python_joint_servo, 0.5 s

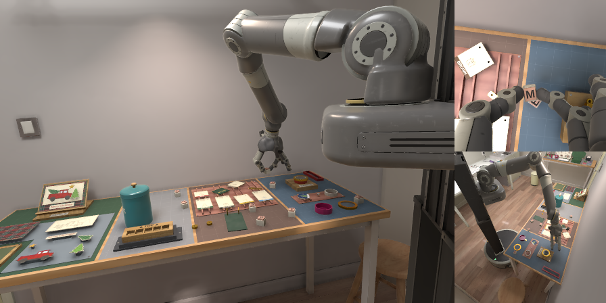R joints 25 70 -45 93 82 42 11, 420 -565 95, 21 -28 -94, -80 -60 0, 19, tips 0 -22 175, 30 102 173, 0 20 177, -30 102 173. Torso joints 864. Base. Camera 159 572 433, 37 -91 -21, -93 -36 -7
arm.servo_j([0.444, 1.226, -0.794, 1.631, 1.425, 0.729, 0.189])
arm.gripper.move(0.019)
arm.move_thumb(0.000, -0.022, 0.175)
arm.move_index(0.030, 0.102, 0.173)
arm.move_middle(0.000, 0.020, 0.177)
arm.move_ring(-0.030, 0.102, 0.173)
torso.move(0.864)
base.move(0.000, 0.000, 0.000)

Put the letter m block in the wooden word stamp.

arm.servo_j([0.183, 1.139, -0.771, 1.849, 1.560, 0.587, 0.317])
arm.gripper.move(0.004)
arm.move_thumb(0.000, -0.017, 0.174)
arm.move_index(0.030, 0.100, 0.174)
arm.move_middle(0.000, 0.013, 0.175)
arm.move_ring(-0.030, 0.100, 0.174)
